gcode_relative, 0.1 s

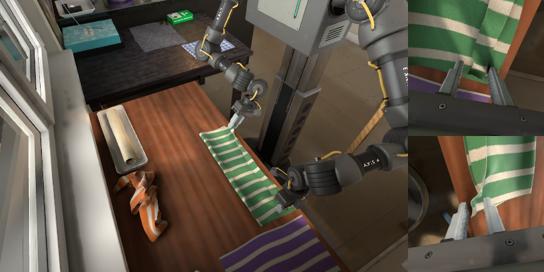R 296 29 823, 55 -2 -84, 84 -3 55, 25. L 366 450 817, 3 0 -100, -100 4 -3, 40. Camera 783 602 1606, -32 -57 -76, -86 51 -1

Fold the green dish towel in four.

T1 G91 G1 X-0.3 Y-0.3 Z0.0
T2 G91 G1 X-1.1 Y-0.3 Z-0.1 A0.0 B0.3 C-0.1 S35.1
